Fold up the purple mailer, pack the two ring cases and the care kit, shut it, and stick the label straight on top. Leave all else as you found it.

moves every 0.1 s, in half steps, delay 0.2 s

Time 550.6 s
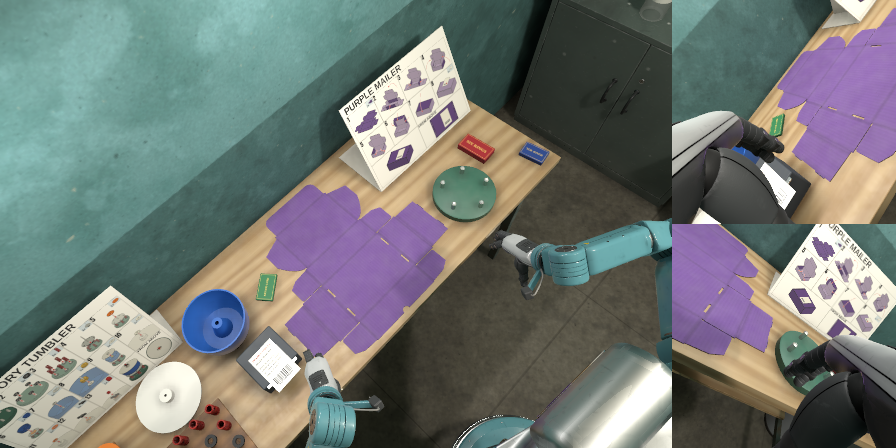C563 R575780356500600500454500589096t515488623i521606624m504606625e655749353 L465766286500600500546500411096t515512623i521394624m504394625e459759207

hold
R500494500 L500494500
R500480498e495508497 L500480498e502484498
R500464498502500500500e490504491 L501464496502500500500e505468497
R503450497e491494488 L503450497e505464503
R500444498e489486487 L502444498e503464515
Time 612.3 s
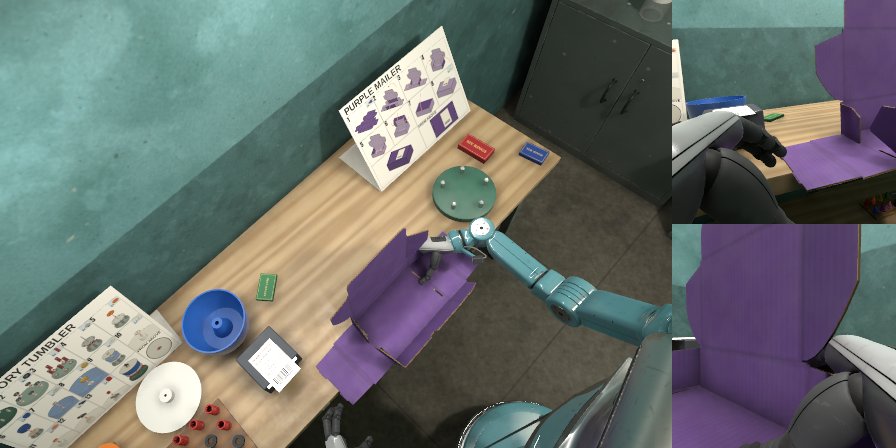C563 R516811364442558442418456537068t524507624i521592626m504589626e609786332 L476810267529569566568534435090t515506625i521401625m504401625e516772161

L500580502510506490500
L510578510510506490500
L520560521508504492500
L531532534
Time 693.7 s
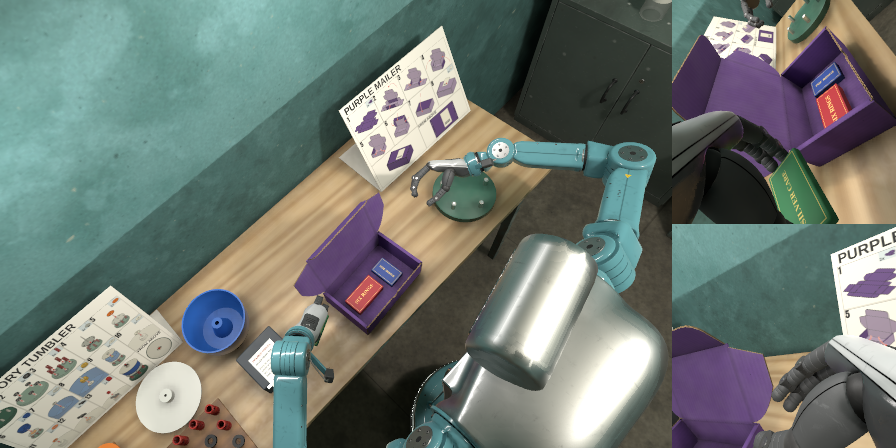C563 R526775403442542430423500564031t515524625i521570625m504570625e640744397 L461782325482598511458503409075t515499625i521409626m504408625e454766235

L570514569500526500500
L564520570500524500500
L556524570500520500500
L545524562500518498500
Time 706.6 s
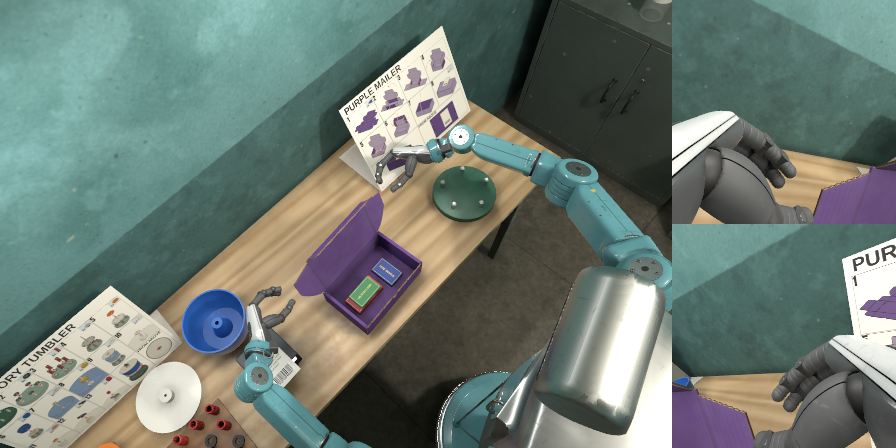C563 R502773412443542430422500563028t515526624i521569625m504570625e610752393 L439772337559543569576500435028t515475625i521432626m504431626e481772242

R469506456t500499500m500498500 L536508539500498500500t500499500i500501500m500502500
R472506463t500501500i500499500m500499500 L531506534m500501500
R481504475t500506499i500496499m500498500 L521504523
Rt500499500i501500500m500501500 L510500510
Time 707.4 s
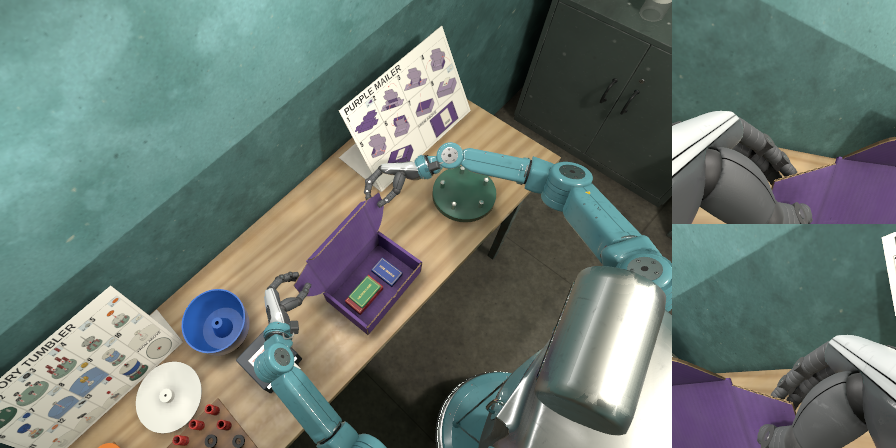C563 R495774403443542430422500563022t515530624i521565625m504568625e608753392 L447774346558542570577500436025t515473625i521434625m504434625e484775245

R500500500500498500500t500504500i500495500m500495500 Lt500494500i500506500m500505500
Ri500495500m500495500 Lt500495500i500506500m500505500
Rt500503500i500495500m500495500 Lt500495500i500506500m500505500
Rt500503500i500495500m500495500 Lt500495500i500506500m500505500
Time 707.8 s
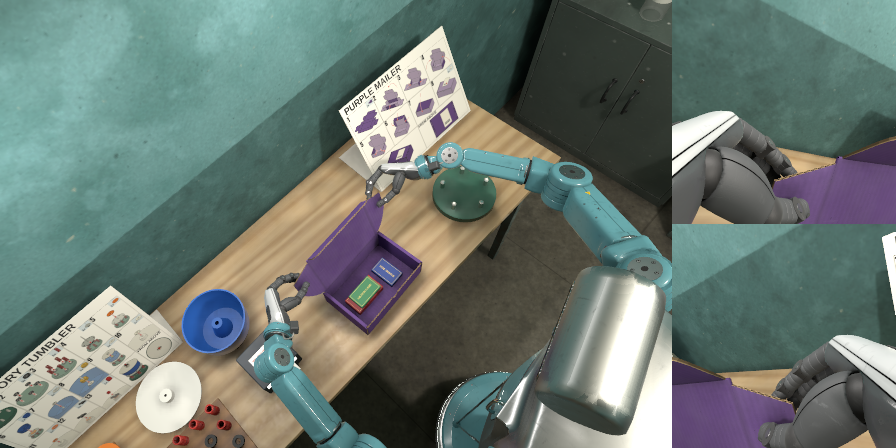C563 R495774403443542429422500562013t515533624i521560625m504562625e607753392 L447774346558542570577500436011t515466625i521440626m504440625e484775245

Rt500503500i500495500m500495500 Lt500495500i500506500m500505500
Rt500503500i500494500m500495500 Lt500494500i500506500m500505500
Rt499504500m500495500 Lt500497499i500503499m500503500
Rt499500500i500498499m500499500 Lt500493497i500506497m500501499
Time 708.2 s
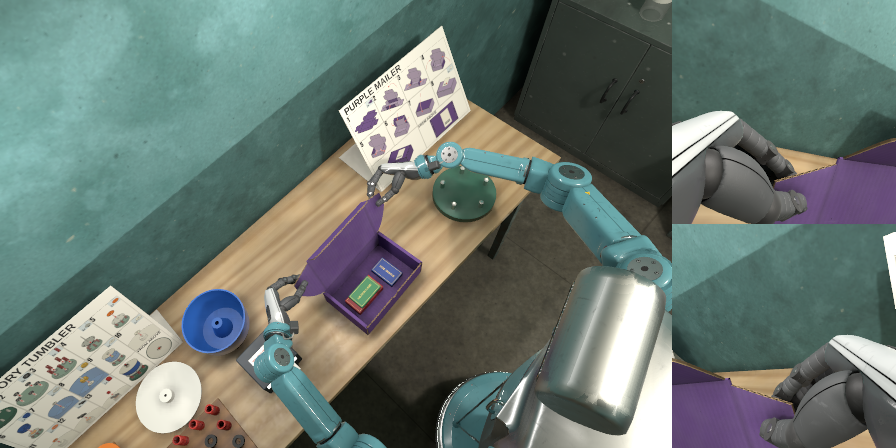C563 R495774403443542429422500562005t516536624i521555626m504556625e607753392 L447774346558542570577500436002t515462625i521445626m504445626e484775245

Rt500505498i499496498m500499499 Lt501488495i500508496m500501498
Rt501510496i499493496m500499498 Lt501485495i499510496m500502498
Rt501513495i499491496m500497498 Li499511496
Rm500498499
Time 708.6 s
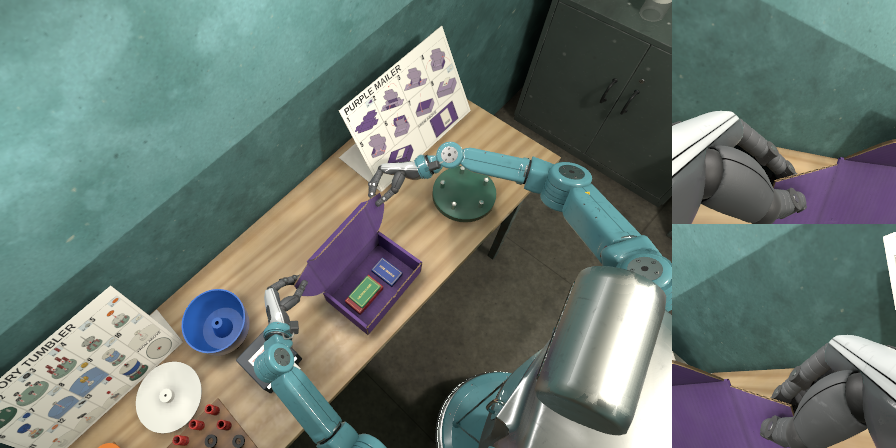C563 R495774402443542429422500562001t516537624i521553626m504553625e607753392 L447774346558542569577500436000t516460624i521446626m504447624e484775245

Rt501510497
Ri499490497
hold
Rm500498499
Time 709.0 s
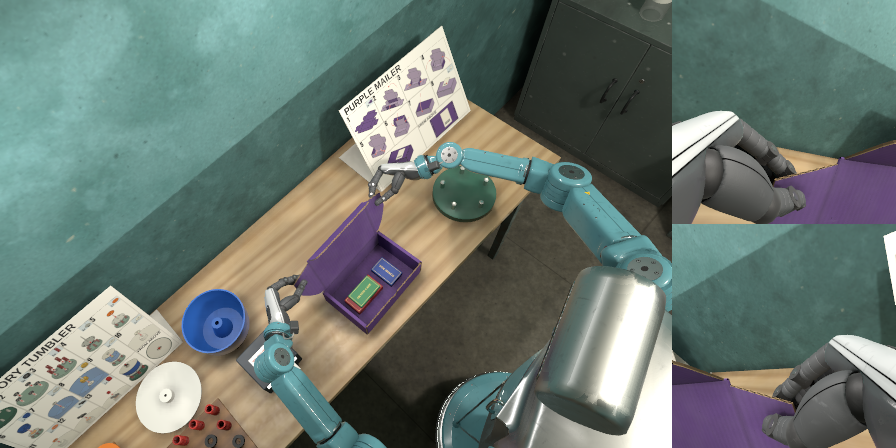C563 R495774402443542429422500562000t516539623i521553625m504551624e607753392 L447774346558542569577500436000t516460624i521446626m504447624e484775245

hold
Rt501511496i499490496
hold
Re497518493
Re495530487
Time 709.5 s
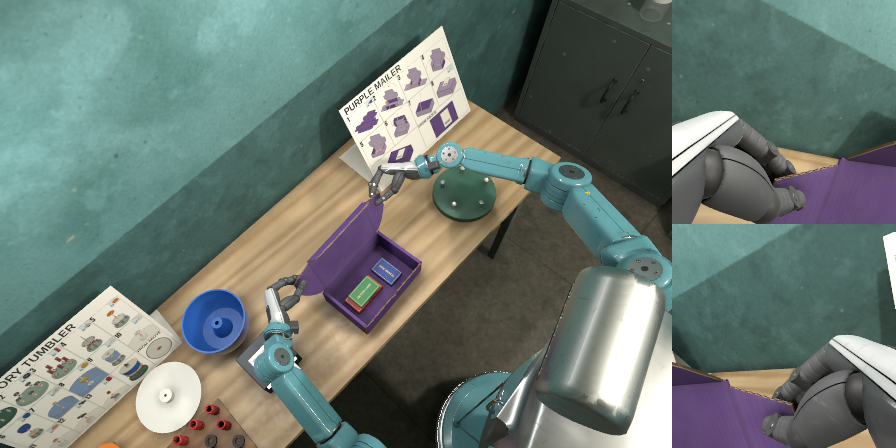C563 R495774403443542429422500562000t516538624i520552626m504551624e607753392 L447774346558542569577500436000t516460625i521446626m504447624e484775245

Re493534484
Re491532484
Re490532481
R500500500500502500500e492532482 L500500500500498500500
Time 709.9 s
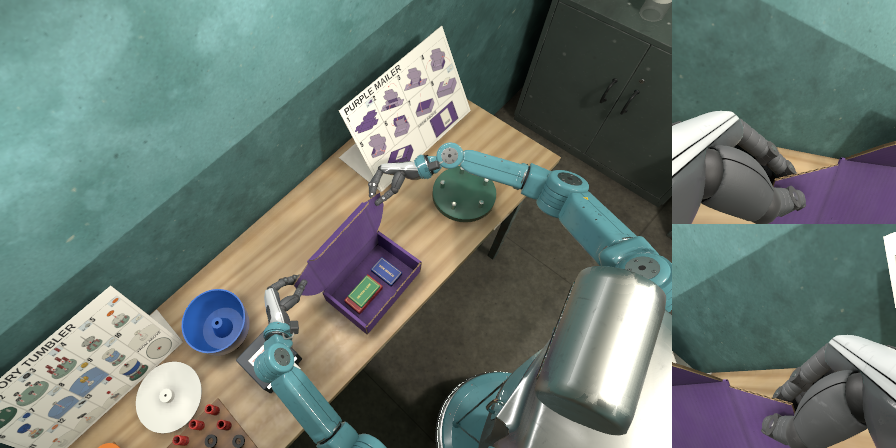C563 R495774402443542429422500562000t516538624i520552626m504551624e606760389 L447774346558542569577500436000t516460625i521446626m504447624e484775245

R503500497500512498500e511528488 L504500499500490500500
R506500493500522498500 L509500496500480500500
R509498488502532500500 L516498493500468500500
R510498482500540500500 L520498494500460500500
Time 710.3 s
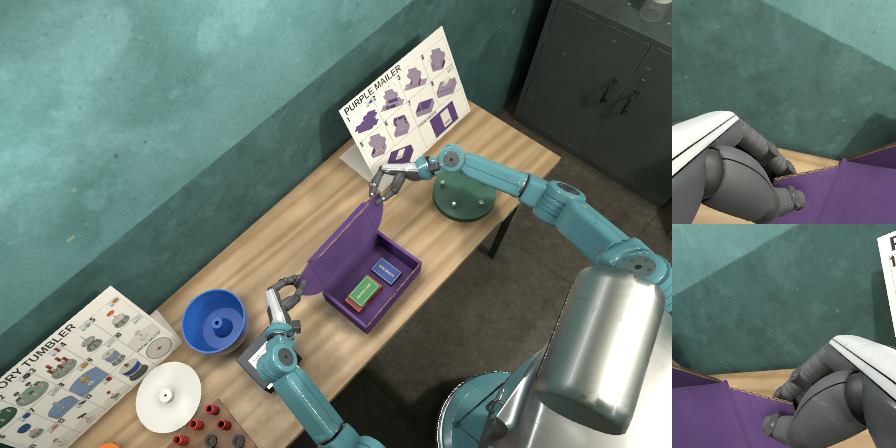C563 R496774402438543434427501569000t516538624i520552626m504551624e608765387 L447774346553543573581499442000t516460624i521446626m504447624e485777243

R511498478500542500500 L521498497502460500500
R507498477500540502500 L523496499502460500500
R504498474500542502500 L525496500500458500500
R502496472500546502500 L526496502500454500500t502489496m500505498
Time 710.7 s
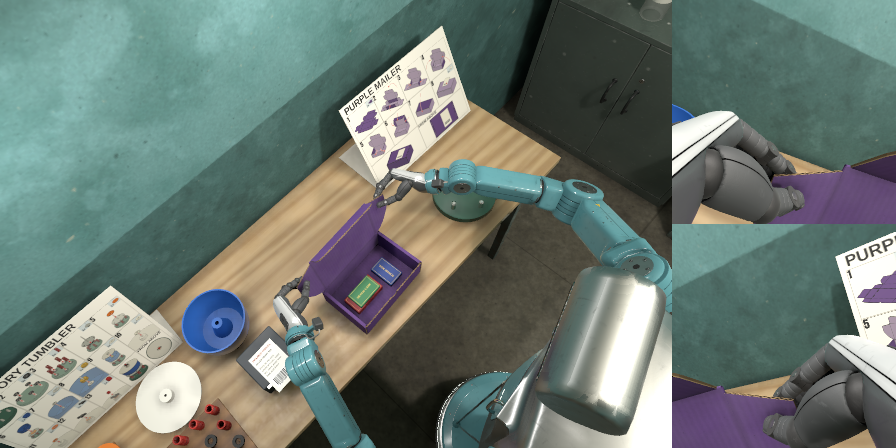C563 R498773400420543458453500588000t515539623i520552626m504552624e618768386 L450773344526543587596500471000t514459624i521446626m504446625e493785239

R500496471500552502500t501509497m500496498e467570439 L530496505502450500500
R495496470500554502500 L530496511502448498500e570528555
R491496467498554502500 L531496515500448498500e548514550
R487496466498554500500 L531498517500450500500e534502551
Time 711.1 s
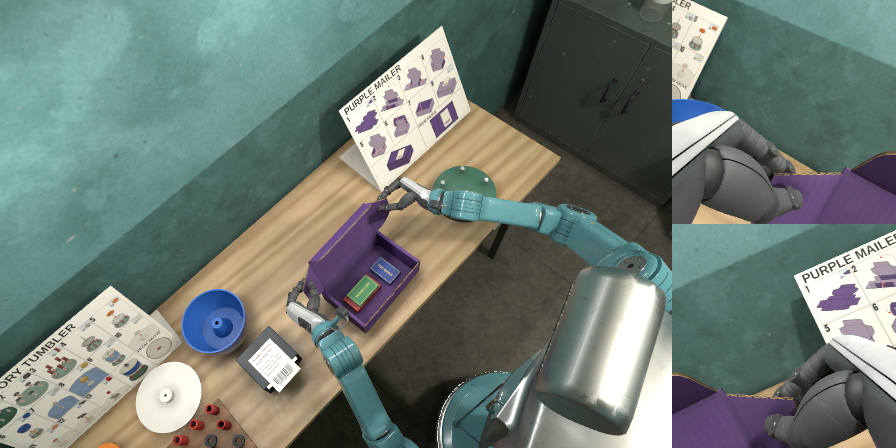C563 R499773397411543486484499599000t514540623i520553626m504553624e613781375 L453772344498543590600500503000t514458624i521445626m504445625e507793247

R487498468500552500500 L529498519500452500500e523496550
R488498471500550500500 L525498518500454500500e507486549
R488498473500542500500e433500460 L523498517502462500500e500484543
R485498474500532502500t503509498e447488482 L521498517504474501500e501486533
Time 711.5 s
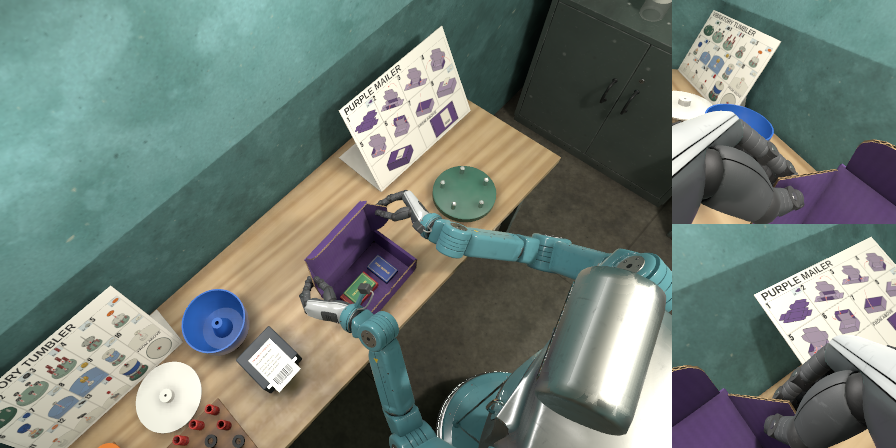C563 R498772393411542520522500598000t514539623i520553626m504552624e598788361 L457772346466543584593500537000t515459624i521445626m504446625e511793257

R485500476501522504500 L520502519505484503500e503492523
R481502475503512507500 L522504519505490503500e505496515
R488506471503506505500 L529508509505496503500e502500500
R510512465 L537512490e494504480
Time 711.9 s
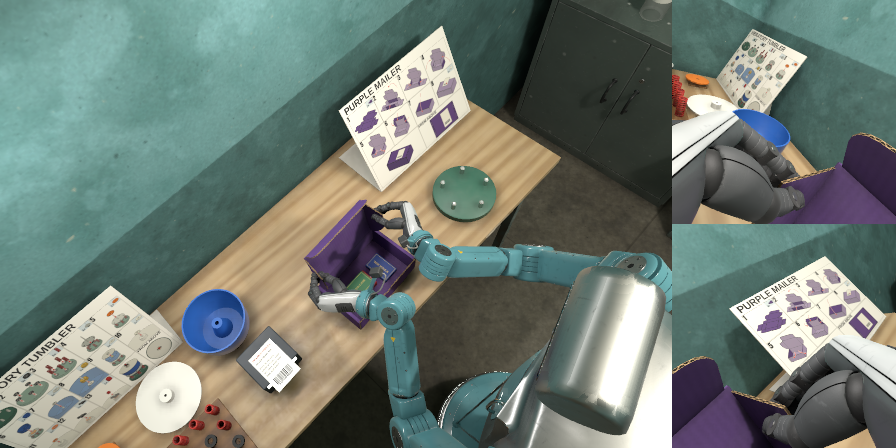C563 R495771389415539536539500592000t515538624i520553626m504551623e590787357 L460771349453539579586500551000t515460624i521445626m504447624e512791262

R528516459 L545516475e487508468
R535516457 L548518470e492510465
R535522457 L546524471e505514468
R532526458 L543528473e515518469
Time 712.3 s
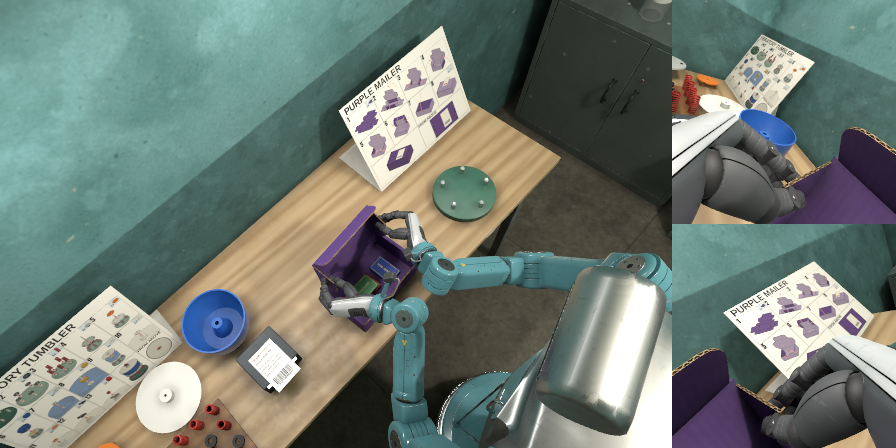C563 R502773382415537538541499591000t516538624i521555626m504553624e593790354 L468773343451536580585501552000t515459624i522444626m504446625e510792256

R532534460 L541534474e519518470
R529538464 L538540478e520518468
R526544467 L534544479497502497500e519516470
R524546477495496493500t500509496 L525546481493502494500e515512471
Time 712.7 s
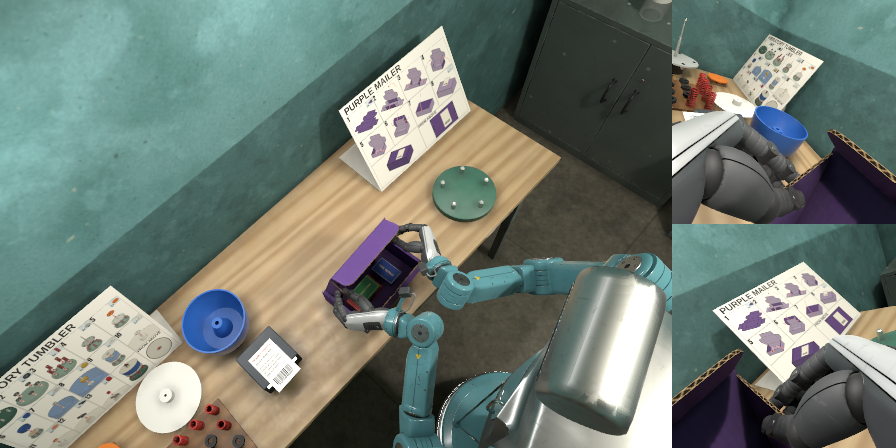C563 R508778375415536538541499591000t516539624i521555626m504552624e601795351 L475779337451536580585500552000t515459624i522444626m504446625e514796249

R520546484496498491500 L518546484491502494500
R519546488496498491500 L514544485491502494500
R515538489496498491500 L509536488493502496500
R506522493
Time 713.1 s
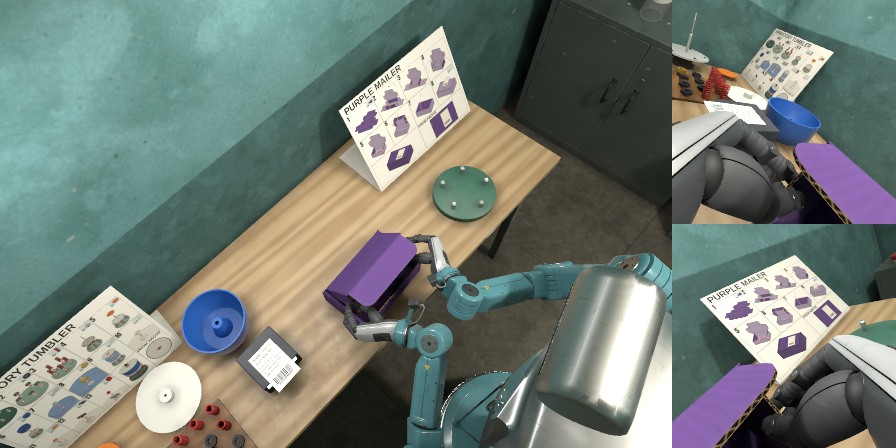C563 R514788372416540537540500591000t516538624i521553626m504551623e607797349 L479788332453540578586500552000t515460624i522445626m504447625e517798243

L502510500t502488496i498512495m501504497
hold
hold
hold
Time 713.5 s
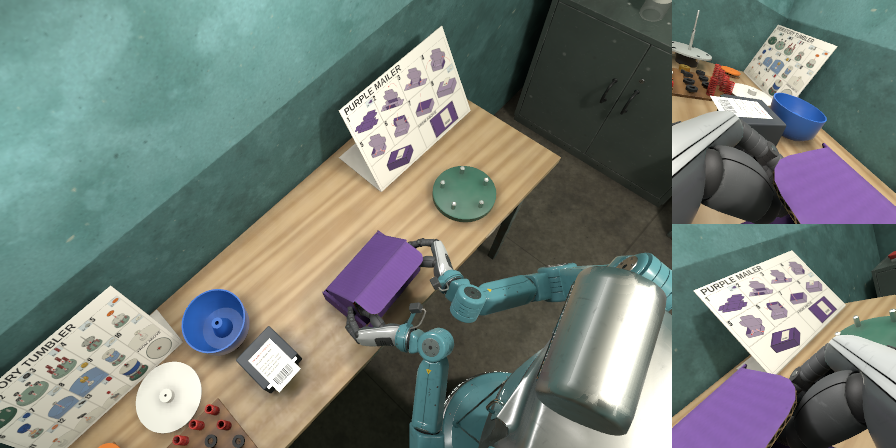C563 R515789372417541537540500591000t515538624i521553626m504551623e608798348 L480789332453541578586500552000t515460625i520446626m504447624e517799242

Rt500506499i500494498m500499500 Lt502490496i500509496m500502499
Rt500501500i500499500m500499500 Lt502491497i500508497
Rt500499500i500501500m500501500 Lt502493498i500507498m500501500
Rt500498500i500502500m500502500
Rt500498499i500502499m500503499 Lt501494498i500506498m500501500
Rt500497500i500502500m500503500
Rt500494500i499510499m500510501 Lm500501500
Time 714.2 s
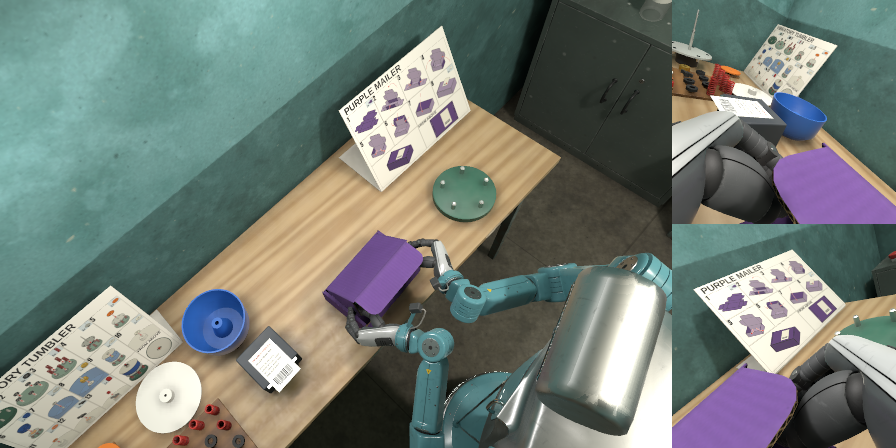C563 R514789371417542536540500592003t515536624i521556626m504552624e608798348 L480789332453541578586500552000t516461625i521446626m504447624e517799242

Rt500496501i500509499m500511502 Lt500495499
Ri500508498m500511501
Rt500499500i501502500m500505501 Li499505498
R510502494500498502500i500498501m500500501
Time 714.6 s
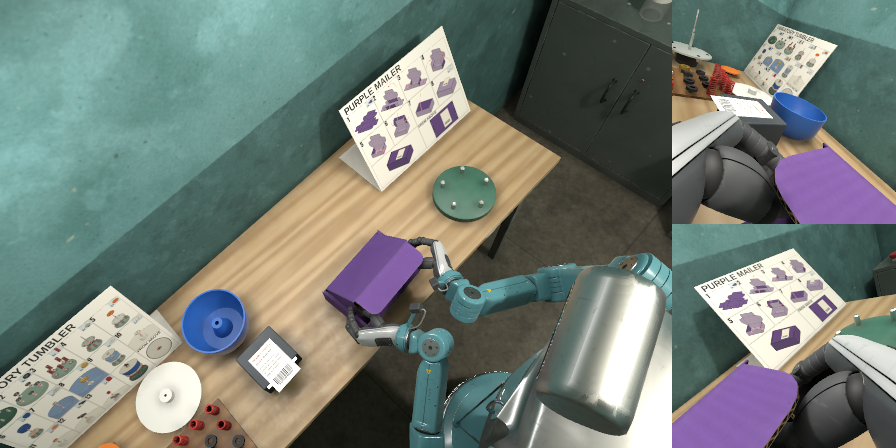C563 R514790371417542536540500592019t515531625i521565625m504564625e608798348 L480789332453541578586500551000t516461625i522446626m504447625e517799242

R524502483501494504500i500497501m500497501
R540500478501488504500m500497500e551502512
R550498481502484502500e565498523
R552494504499474494500e579482549
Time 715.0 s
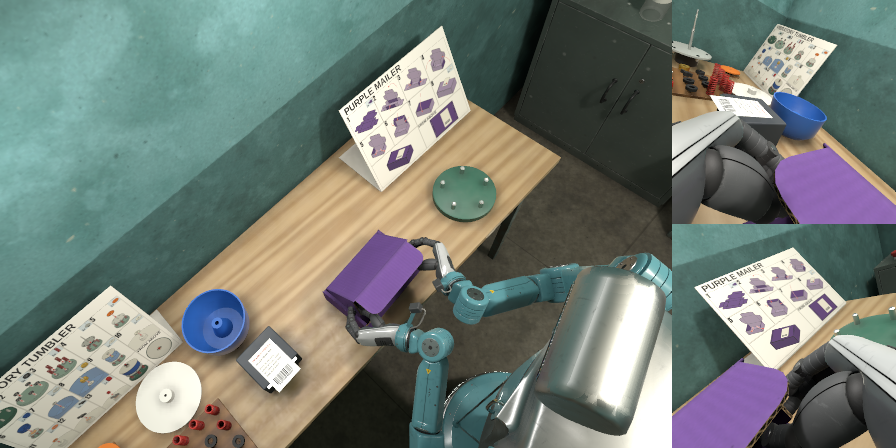C563 R519790368415541532536500593018t515530624i521564626m504564626e614798349 L480789332453541578586500551000t516461625i521446626m504447625e517799242

R551486536496460481500e593454587
R541480561496450474500m500501500e595422612
R530482566496448472500e585402614
R516486555495458476500t500497500i500503500m500503500e564410588
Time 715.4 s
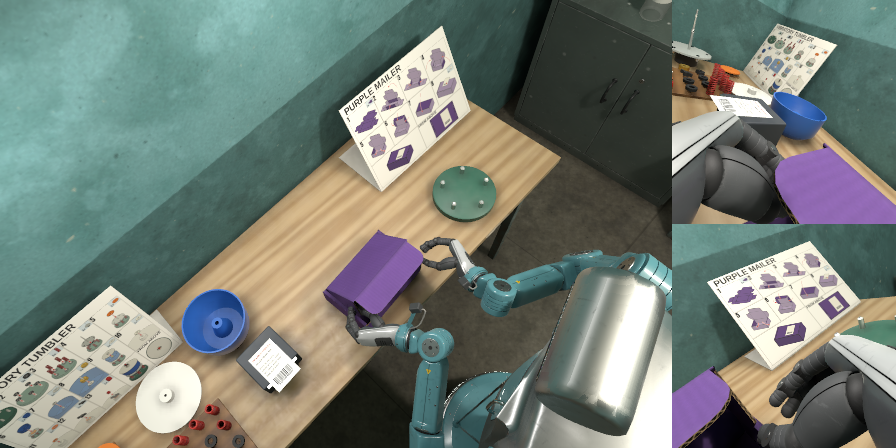C563 R529788373414550509510500599018t515530624i521563626m504563625e632789365 L480789332453541578586500551000t516461625i521446626m504447625e517799242

R506492538495472487500
R500498525494482492500t500495500i500505500m500505500
R497502520495488495500t500496500
R495502521495488497500t500496500i500504500m500504500
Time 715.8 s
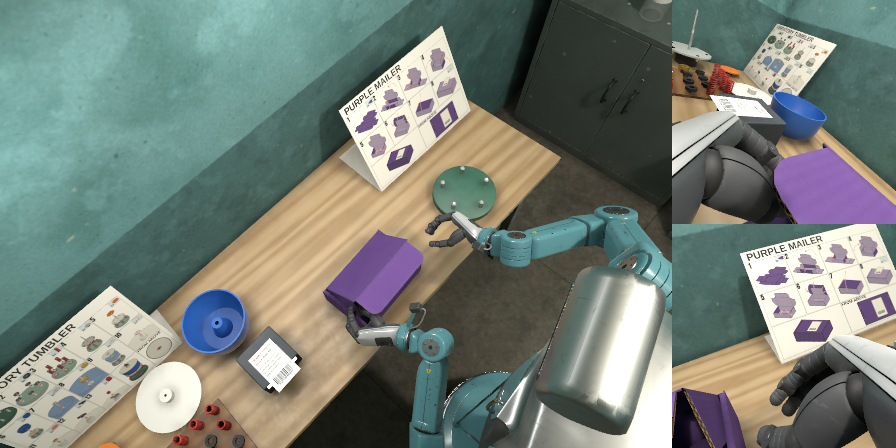C563 R531786380420559489488502599023t515528624i521566626m504566625e642775378 L480789332453542578586500551000t516461625i521446626m504447625e517799242

R493504521495488497500t500496500i500504500m500503500
R491504523495488495500t500495500i500504500m500504500
R489504522495488495500t500495500i500504500m500504500
R489504520495488497500t500496500i500504500m500504500
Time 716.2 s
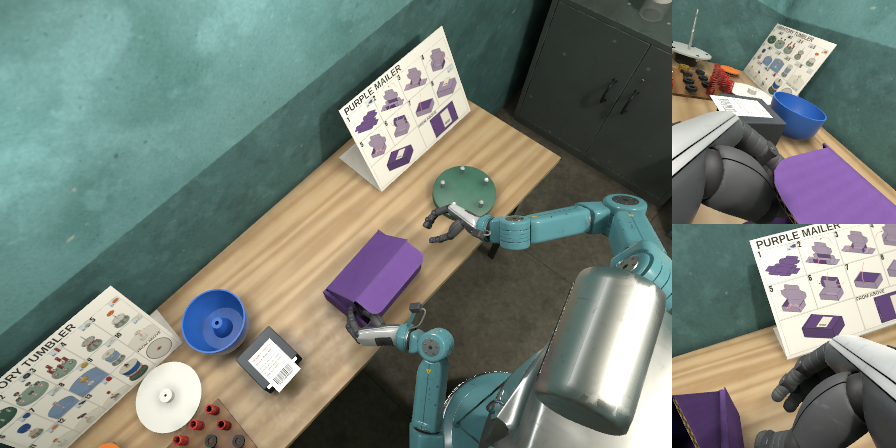C563 R530787384424562479479507597035t515522624i521572626m504572626e643770381 L480789332453542578586500551000t516461625i521446626m504447625e517799242

R489506520495488497500t500495500i500505500m500504500
R489506520495488495500m500504500
R487504520495488495500t500495500i500505500m500505500
R488504518495488495500
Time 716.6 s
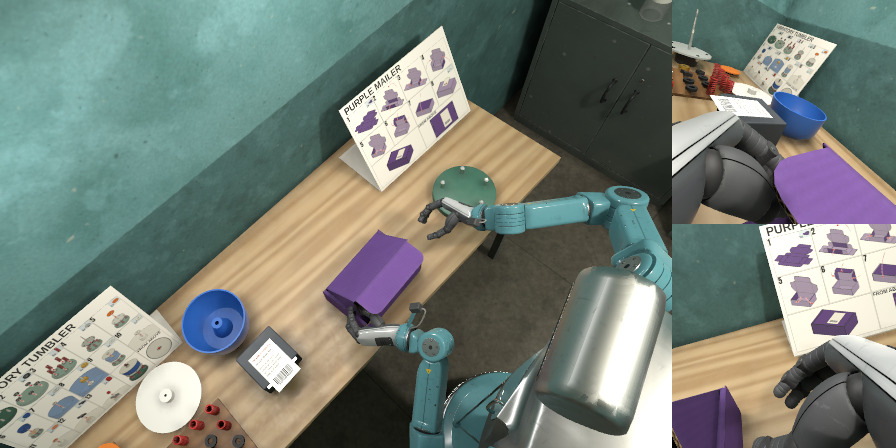C563 R528788388428563471471511595044t515517624i521577626m504576626e642766384 L480789332453542578586500551000t516461625i521446626m504447625e517799242

R486504515493488496500t500495500i500505500m500505500
R484504515491488496500
R482506516489488495500t500495500i500505500m500505500
R478506515483490494500
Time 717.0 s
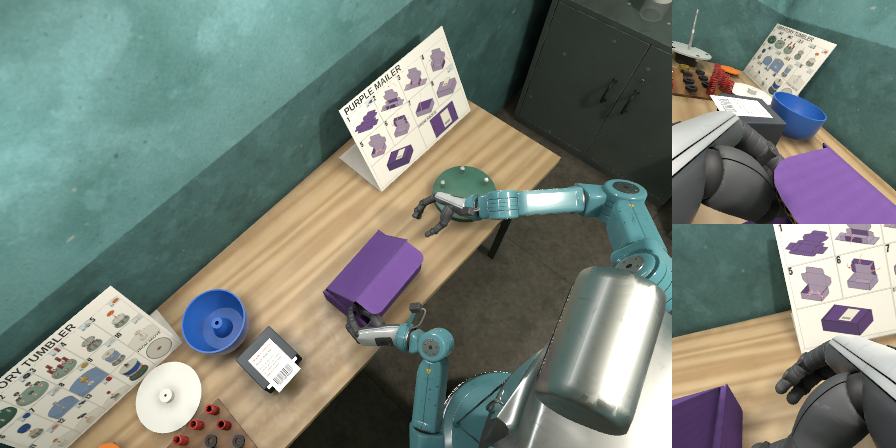C563 R525789391433563462463517592054t515512624i521582626m504582626e639764386 L480789332453542578586500551000t516461625i521446626m504447625e517799242

R474508515475492492500t500494500i500505500m500505500
R468508513469492491500
R465510510467492490500t501494500i500505500m500505500
R463508508467492490500e445498506
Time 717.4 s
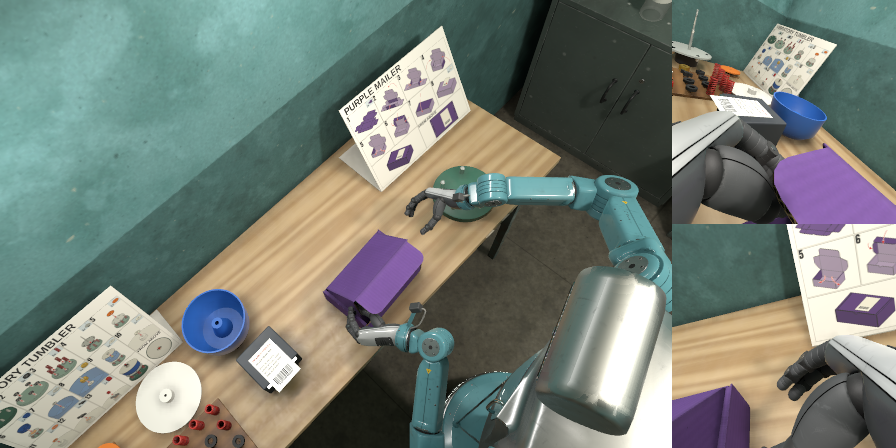C563 R521790394439560448458532585065t515507624i521587626m504587626e632763388 L480789332453542578586500551000t516461625i521446626m504447625e517799242

R464508506467492492500t500495500i500505500m500505500e442498503
R464508506469492493500t500496500i500504500m500504500
R464510504469492491500t500495500i500505500m500505500
R464510504469492491500t500496500i500504500m501504500
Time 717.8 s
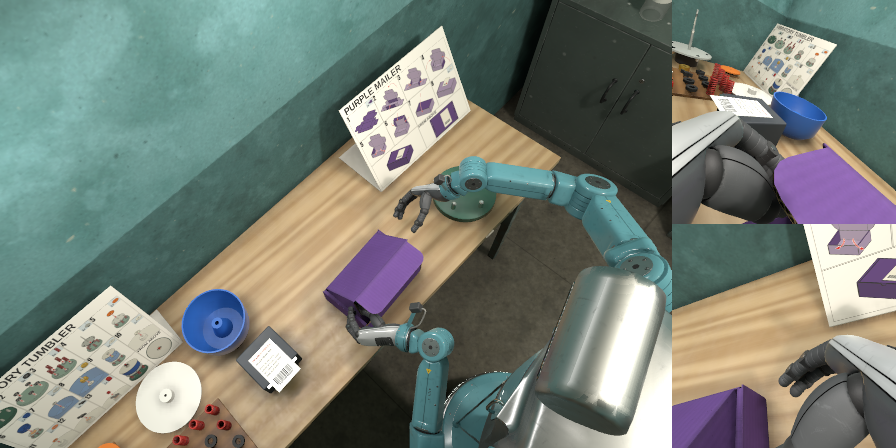C563 R513792395446548431456554572076t515501624i521593626m504592626e619763389 L480789332453542578586500551000t516461625i521446626m504447625e517799242

R462510504467494490500t500495500i500505499m501505499 Lt499494498i500504499
R462510504467494490500t500496500i500504500m500505500
R464510506469492491500t500495500i500505500m500505500
R464510496473492494500m500504500
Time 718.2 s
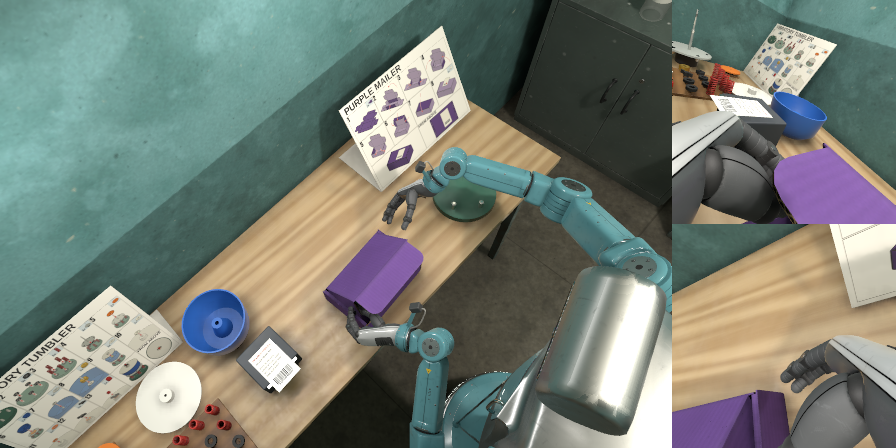C563 R505793395454531417456573552090t515494624i521600625m504599625e603762387 L480789332453542578586500551000t516461625i521446626m504447625e517799242

R461510483481496496500t500497500i500502500m500503500
R456508467490498498500
R451504452500498502500
R457502447505498503500t500501500
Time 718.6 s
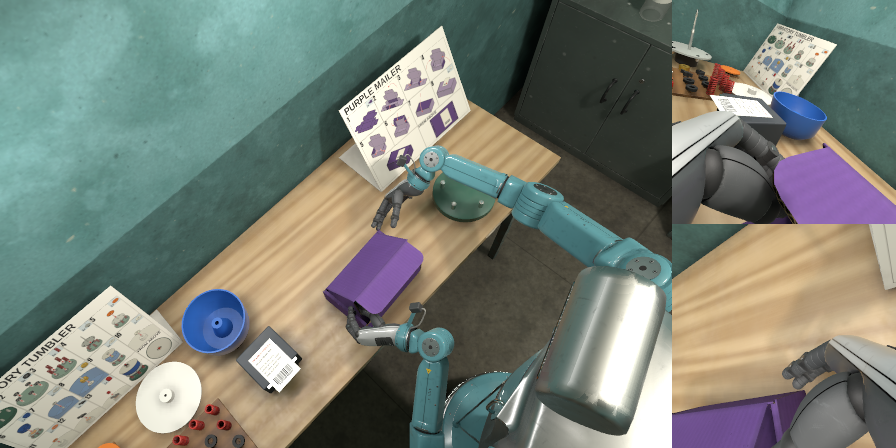C563 R497794391459519411456582538096t515490624i521602625m504603625e587759382 L480789332453542578586500551000t516461625i521446626m504447625e517799242

R468504452505500503500
R481504465t500502501i500501500
R497506479t500506502i500499500m500498500
R504502491498500500500t500502501i500501500
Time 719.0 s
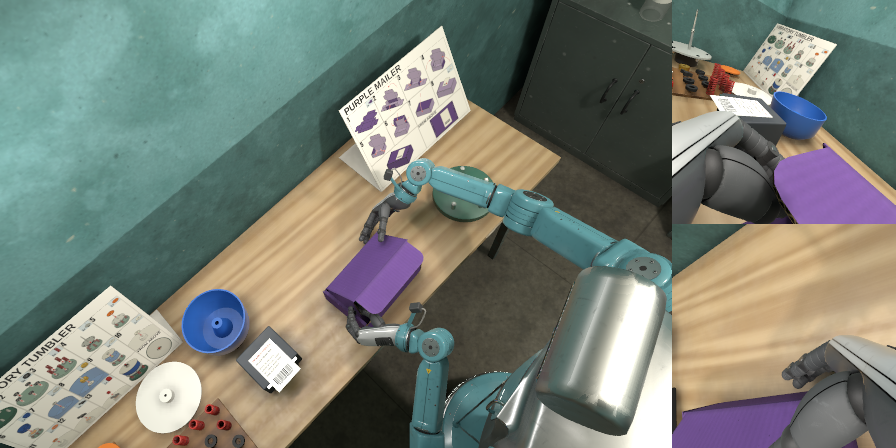C563 R490795381459521411454580540096t515491624i521602626m504603626e586762379 L480789332453542578586500551000t516461625i521446626m504447625e517799242

Rt500502501i500501500m500499500
Rt500503501i500499501m500499500
hold
hold
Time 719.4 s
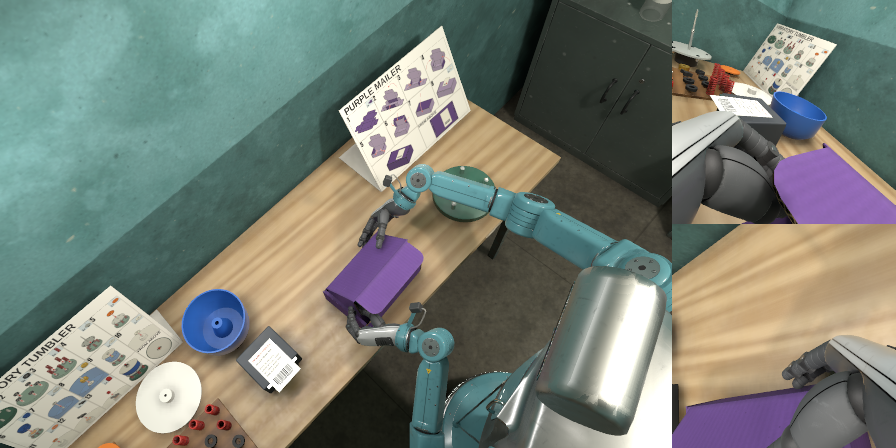C563 R490795380459520411455580539088t515498626i521600626m504602625e587763379 L480789332453542578586500551000t516461625i521446626m504447625e517799242

Rt500503500i500498500m500498500 Lt500496499i499503499
Rt500508501i500495501m500496500 Lt500499500i500501500m500500499
Rt500513502i500492502m500495501 Lt500501500i500499500m500499500
Rt500492498i500503499m500499500 Lt500501500i500499500m500498500
Lt500502500i500498500
Lt500503500i500497500m500497501
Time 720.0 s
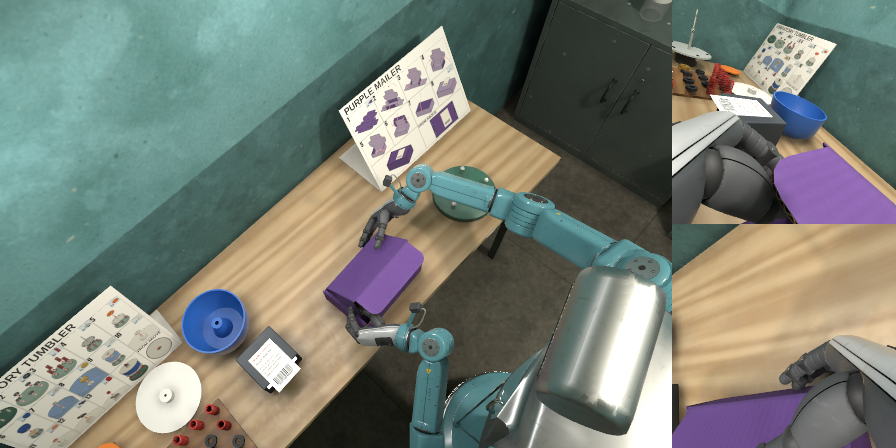C563 R490795380459520411455580539077t515505627i521595627m504599626e587763379 L480790332453542578586500551003t516463625i521444626m504446624e517799242

Rt499494499 Lt500505499i500494499m500494500
Lt500507499i500493499m500492500
Lt500505499m500494500
hold
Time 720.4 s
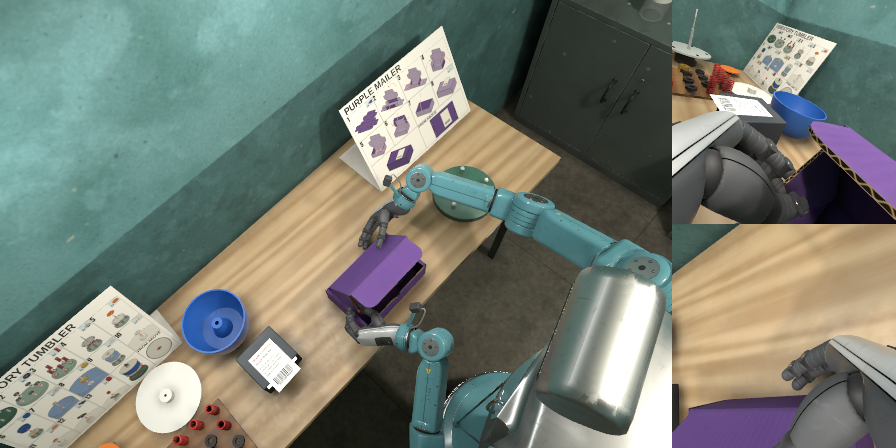C563 R490795380459520411455580539093t516492624i521601625m504600625e587763379 L480790332453542578586500551013t516467624i521439625m504440625e517799242

L502500498
Rt499500500 L515500487502504500500
L527498473504508501500
Rt499501499 L530496460503514503500e495502441
